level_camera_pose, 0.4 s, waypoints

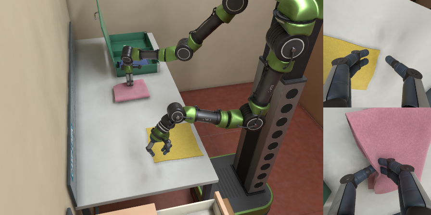R -197 1121 1558, 4 98 -20, 19 -20 -96, 0, tips 0 -7 141, 12 10 144, -12 10 145. L -7 1065 931, -5 100 -2, -92 -5 -40, 37, tips 0 28 146, 12 -27 147, -12 -27 147. Base. Camera 1953, 0 65 76, 100 -1 0
R451780639504598480519480404000t500500500i500500500m500500500 L498766483495600498408495460037t500500500i500500500m500500500 B500500500

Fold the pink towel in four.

R452773636504598480519479404000t500521488i500481491m500481490
